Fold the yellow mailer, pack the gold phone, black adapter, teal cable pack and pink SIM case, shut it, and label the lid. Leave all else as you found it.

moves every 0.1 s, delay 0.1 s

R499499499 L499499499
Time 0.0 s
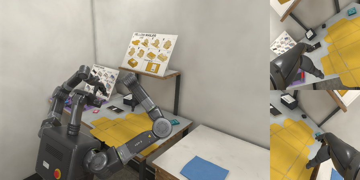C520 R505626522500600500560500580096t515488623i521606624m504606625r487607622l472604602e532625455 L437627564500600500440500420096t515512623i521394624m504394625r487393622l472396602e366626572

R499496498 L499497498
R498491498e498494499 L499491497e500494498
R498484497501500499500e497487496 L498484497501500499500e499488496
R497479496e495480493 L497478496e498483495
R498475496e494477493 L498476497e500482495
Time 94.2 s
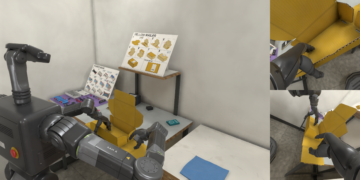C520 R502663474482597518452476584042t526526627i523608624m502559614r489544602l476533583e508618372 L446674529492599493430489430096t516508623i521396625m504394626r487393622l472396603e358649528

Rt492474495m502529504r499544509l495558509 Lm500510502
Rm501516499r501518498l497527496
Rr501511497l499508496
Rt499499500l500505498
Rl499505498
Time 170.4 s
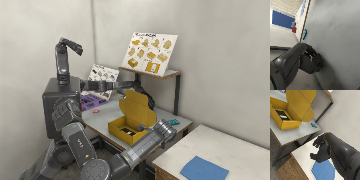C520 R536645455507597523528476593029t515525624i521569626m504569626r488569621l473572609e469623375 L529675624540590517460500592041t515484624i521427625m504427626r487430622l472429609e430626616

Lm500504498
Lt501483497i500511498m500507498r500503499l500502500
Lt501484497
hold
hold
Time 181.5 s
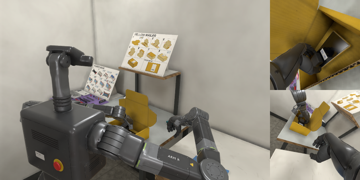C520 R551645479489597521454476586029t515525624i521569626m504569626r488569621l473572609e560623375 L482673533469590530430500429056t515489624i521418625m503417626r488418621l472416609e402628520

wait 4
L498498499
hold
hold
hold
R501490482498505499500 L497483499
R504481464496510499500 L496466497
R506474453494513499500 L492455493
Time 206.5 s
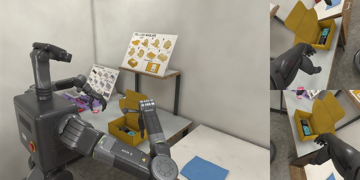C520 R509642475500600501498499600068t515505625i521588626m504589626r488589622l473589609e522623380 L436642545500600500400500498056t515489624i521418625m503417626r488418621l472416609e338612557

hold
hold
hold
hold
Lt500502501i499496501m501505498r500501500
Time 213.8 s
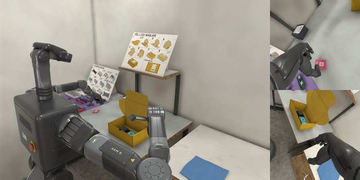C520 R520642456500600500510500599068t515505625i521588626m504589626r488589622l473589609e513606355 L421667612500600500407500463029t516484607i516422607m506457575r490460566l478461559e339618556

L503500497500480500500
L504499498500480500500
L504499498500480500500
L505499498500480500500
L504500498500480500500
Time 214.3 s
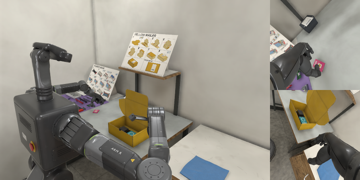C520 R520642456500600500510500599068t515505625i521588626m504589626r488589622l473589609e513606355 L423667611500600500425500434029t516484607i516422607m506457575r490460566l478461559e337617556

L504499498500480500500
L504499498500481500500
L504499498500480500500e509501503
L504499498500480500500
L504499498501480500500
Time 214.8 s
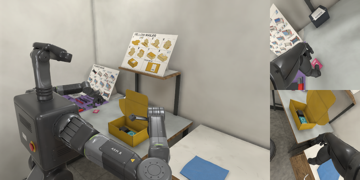C520 R520642456500600500510500599068t515505625i521588626m504589626r488589622l473589609e513606355 L425667610500600500452500412029t516484607i516422607m506457575r490460566l478461559e340618557

L504499498500481500500
L504500498500480500500
L503499498500481500500
L502500498500488500500
hold
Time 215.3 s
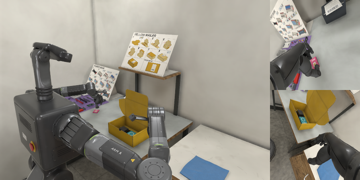C520 R521642456500600500510500599068t515505625i521588626m504589626r488589622l473589609e513606355 L427667609501600500483500401029t516484607i516422607m506457575r490460566l478461559e347621558

L499499500500499501500
L499499500
hold
hold
L498500500500508500500
L497499501500516500500
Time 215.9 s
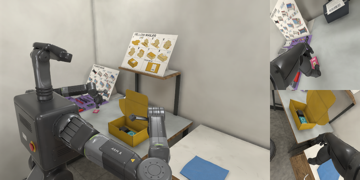C520 R521642456500600500510500599068t515505625i521588626m504589626r488589622l473589609e513606355 L427667609500600500485500401029t516484607i516422607m506457575r490460566l478461559e348621559

L495499502500520500500
L495499502500520499500
L495499503500520499500
L496499502500520499500
L496499502500520500500
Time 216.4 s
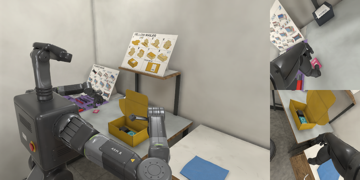C520 R520642456500600500510500599068t515505625i521588626m504589626r488589622l473589609e513606355 L425667610500600500455500411029t516484607i516422607m506457575r490460566l478461559e341619557

L495499502500520500500
L495499502500520500500
L496500501500520500500
L495499502500520500500
L496499502500521500500
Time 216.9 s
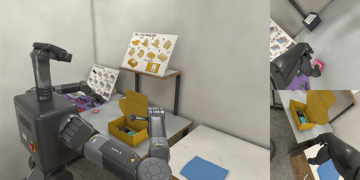C520 R520642456500600500510500599068t515505625i521588626m504589626r488589622l473589609e513606355 L423667611500600500427500432029t516484607i516422607m506457575r490460566l478461559e337617556

L496499502500521499500e500497501
L496499501500520500500
L495499502500520500500
L496499502500520500500
L496500502500520500500
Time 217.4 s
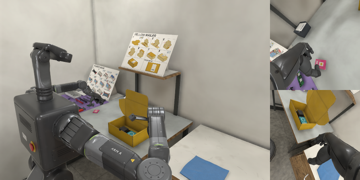C520 R520642456500600500510500599068t515505625i521588626m504589626r488589622l473589609e513606355 L421667612500600500408500461029t516484607i516422607m506457575r490460566l478461559e338617556

L496499502500520500500
L496499501500521500500
L496499502500521500500
L496499501500520500500
L496499502500518500500
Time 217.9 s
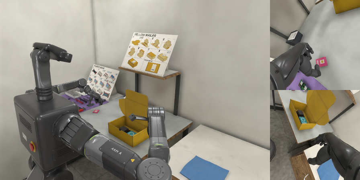C520 R520642456500600500510500599068t515505625i521588626m504589626r488589622l473589609e513606355 L419667613500600500400500496029t516484607i516422607m506457575r490460566l478461559e344619558

L497499501500512500500
hold
hold
hold
L499498500500492500500
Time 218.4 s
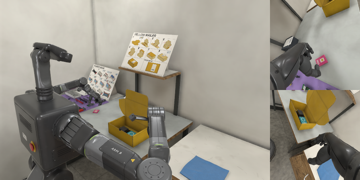C520 R521642456500600500510500599068t515505625i521588626m504589626r488589622l473589609e513606355 L418667614500600500401500514029t516484607i516422607m506457575r490460566l478461559e348619559

L498497502500485500500
L496497503500480500500
L496497503501480500500
L496497502501480500500
L497496502500480500500e484491496
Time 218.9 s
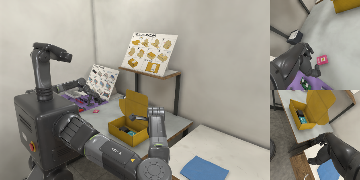C520 R520642456500600500510500599068t515505625i521588626m504589626r488589622l473589609e513606355 L417667615500600500401500490029t516484607i516422607m506457575r490460566l478461559e342618557

L497496502500480500500
L497496503500480500500
L496498503500480500500
L497497503500480500500
L497497503500480500500
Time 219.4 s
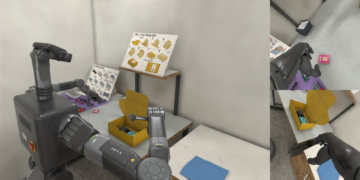C520 R520642456500600500510500599068t515505625i521588626m504589626r488589622l473589609e513606355 L415665616500600500410500456029t516484607i516422607m506457575r490460566l478461559e335615556

L497496502500480500500
L497497502500480500500
L497496503500480500500
L497497503500480500500
L497497503500480500500
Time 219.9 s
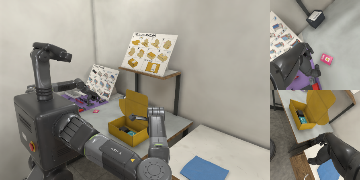C520 R520642456500600500510500599068t515505625i521588626m504589626r488589622l473589609e513606355 L413664617500600500430500428029t516484607i516422607m506457575r490460566l478461559e333614555

L497497502500480500500
L497497502500480500500
L497497503500480500500
L497497503500480500500
L497496503500480500500
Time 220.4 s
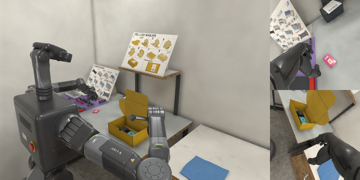C520 R520642456500600500510500599068t515505625i521588626m504589626r488589622l473589609e513606355 L412663619500600500459500409029t516484607i516422607m506457575r490460566l478461559e334614555

L497497502500480500500
L497497502500480501500
L497497503500480501500e513501505
L497497503500480500500
L497497503500480500500
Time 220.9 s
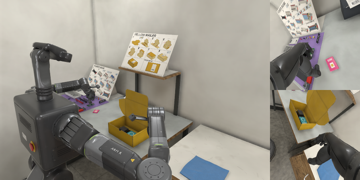C520 R520642456500600500510500599068t515505625i521588626m504589626r488589622l473589609e513606355 L410662620500600500493500400029t516484607i516422607m506457575r490460566l478461559e339615557

L497497502500480500500
L497497503500481501500
L497497502500481501500
L497497502500480500500
L497497502500480500500
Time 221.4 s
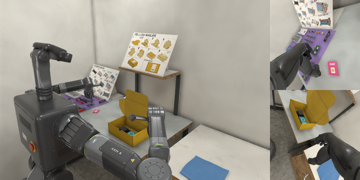C520 R520642456500600500510500599068t515505625i521588626m504589626r488589622l473589609e513606355 L408661622500600500528500404029t516484607i516422607m506457575r490460566l478461559e346617559

L497498502500480500500
L498498502500480501500e519499504
L499498501500480501500
L501499499500480500500
L501500498500481500500
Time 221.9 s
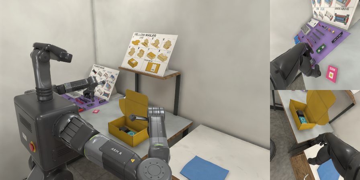C520 R520642456500600500510500599068t515505625i521588626m504589626r488589622l473589609e513606355 L407660623500600500559500420029t516484607i516422607m506457575r490460566l478461559e355617561

L502501497500480500500
L504502495500480500500
L507504492500480500500
L510506490500481501500
L513508487500481501500e527502498
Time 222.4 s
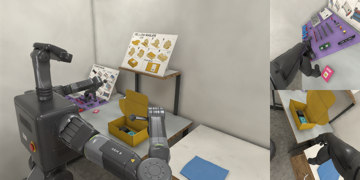C520 R521642456500600500510500599068t515505625i521588626m504589626r488589622l473589609e513606355 L409661621501600500583500445029t516484607i516422607m506457575r490460566l478461559e366619561

L516511484500480500500e526493500
L518512482500480500500e524486500
L516511482500481500500e523486500
L510506488500488500500e515491500
hold
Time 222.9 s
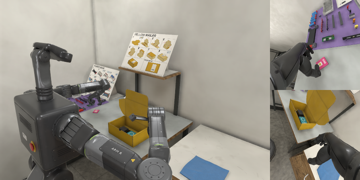C520 R521642456500600500510500599068t515505625i521588626m504589626r488589622l473589609e513606355 L417667614500600500597500476029t516484607i516422607m506457575r490460567l478461559e379616561

hold
hold
hold
hold
L499510499500499500500
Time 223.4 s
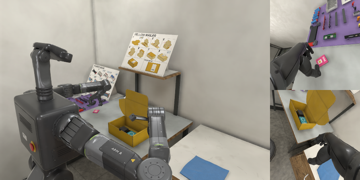C520 R521642456500600500510500599068t515505625i521588626m504589626r488589622l473589609e513606355 L418667612500600500598500480029t516484607i516422607m506457575r490460567l478461559e380615561

L498520499500498500500
L497527499
L497525500500498500500
L498521499
L499515499
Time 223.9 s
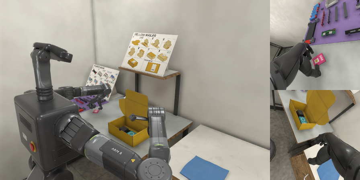C520 R521642456500600500510500599068t515505625i521588626m504589626r488589622l473589609e513606355 L417677612500600500598500482029t516484607i516422607m506457575r490460567l478461559e381620560

L499508499
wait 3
L499500500
Lt500498500i500503500
Lt500495499i500505500
Li501505500
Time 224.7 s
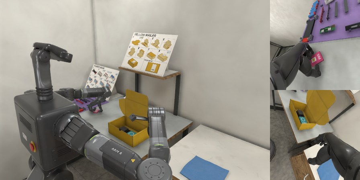C520 R521642456500600500510500599068t515505625i521588626m504589626r488589622l473589609e513606355 L417681612500600500599500483029t516484607i516423607m506457575r490460567l478461559e382622559

L499500500t501495500i501505500
Li501505500
Lt500501500i500501500m500500499r500500499
L500501500t500498499i500503499m500500497r500500497l501500498
hold
L499500500t500496499i500504499m500500497r500500497l501500497
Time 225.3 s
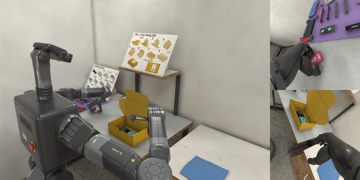C520 R521642456500600500510500599068t515505625i521588626m504589626r488589622l473589609e513606355 L417681612500600500599500483023t516480606i517428607m506457574r490460565l479461559e382622559

Lm500500497r500500497
Lm500500497r500500497l500500498
Lm500500497r500500497l500500498
Lm500500497r500500497l500500498
hold
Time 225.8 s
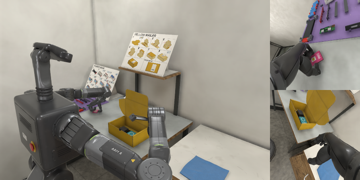C520 R521642456500600500510500599068t515505625i521588626m504589626r488589622l473589609e513606355 L417681612500600500599500483021t516479606i517428607m506456568r490460560l479461555e382622559

L499494500m500500497r500499498l500499498
L499485499
L501472497500502499500
L503462493500505499500m500499499r500498499l500499499e488482506
L506463486500510500500e485476507
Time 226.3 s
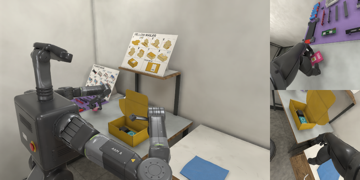C520 R521642456500600500510500599068t515505625i521588626m504589626r488589622l473589609e513606355 L418674612500600500598500481021t516479606i517428607m506456565r490459558l478460552e380620560

L509472477500515500500e484478507
L510484471499518500500e483485505
L511488470499520500500e485488503
L512490470500520500500e487486502
L512490470500520500500e491482502
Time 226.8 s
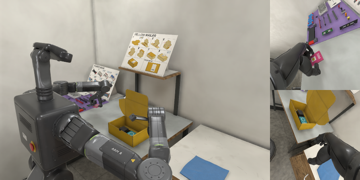C520 R521642456500600500510500599068t515505625i521588626m504589626r488589622l473589609e513606355 L423663600500600500589500454022t516479606i517428607m506456564r490458557l478459552e372610563

L512490470499520500500e493478502
L512490471499520500500e497476502
L512490471499520500500e499475501
L511490471500520500500e499476500
L512489470500520500500e502477499
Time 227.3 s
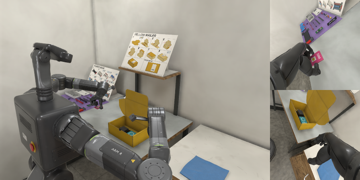C520 R521642456500600500510500599068t515505625i521588626m504589626r488589622l473589609e513606355 L429659585500600500568500426022t516479606i517428607m506456564r490458557l478459552e369600564

L511490470499520500500
L512490470499520500500
L513490471500520500500
L514491471500520500500
L515491470500520500500
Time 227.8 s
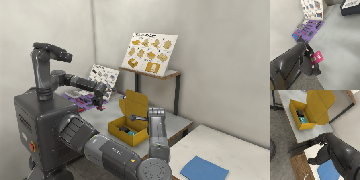C520 R521642456500600500510500599068t515505625i521588626m504589626r488589622l473589609e513606355 L436654570500600501538501408022t516479606i517428607m506456564r490458557l478459552e370593563

L517492470499520500500e512493498
L520493470499520500500e514492498
L522495469500520500500e517495498
L524496469500520499500e519495497
L528497468499520499500
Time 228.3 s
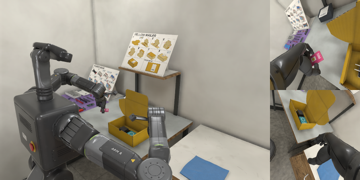C520 R521642456500600500510500599068t515505625i521588626m504589626r488589622l473589609e513606355 L446651554500600500504500400022t516479606i517428607m506456564r490458557l478459552e376590563

L532498468499520500500
L535500467500520500500
L538501467500520500500
L540502467500520499500e536500488
L541502466500520499500e536498486
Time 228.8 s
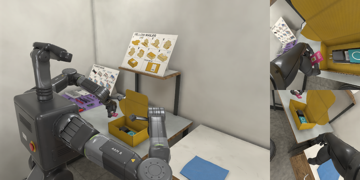C520 R521642456500600500510500599068t515505625i521588626m504589626r488589622l473589609e513606355 L464651538499600500469500405022t516479606i517428607m506456564r490458557l478459552e391590560

L540502466500520499500e534506486
L540501467499520499500
L540503467499520500500
L540501467500520499500
L532501473500516499500
